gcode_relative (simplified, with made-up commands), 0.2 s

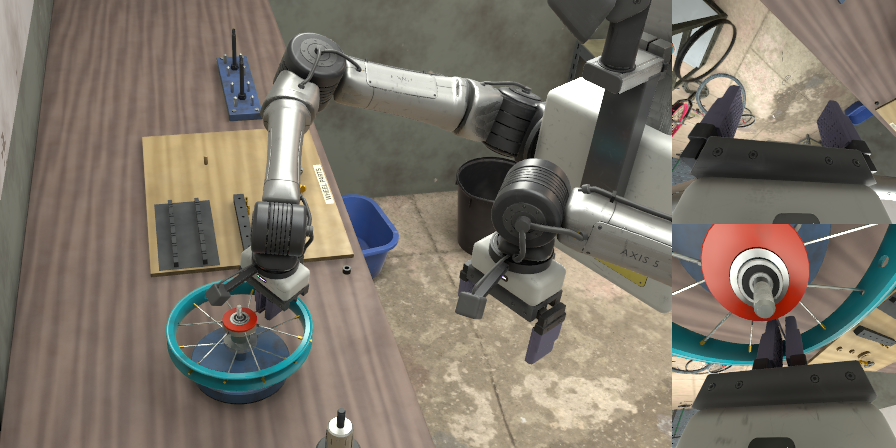R 562 -240 934, -6 -19 -98, 18 -97 17, 8. L 500 136 1140, 0 0 -100, 0 -100 0, 94. Base. Camera 1157 561 1830, -54 -60 -60, -77 64 5

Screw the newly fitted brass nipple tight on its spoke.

T1 G91 G1 X-0.2 Y0.2 Z1.0 A-16.1 B-4.2 C-3.3 S9.2
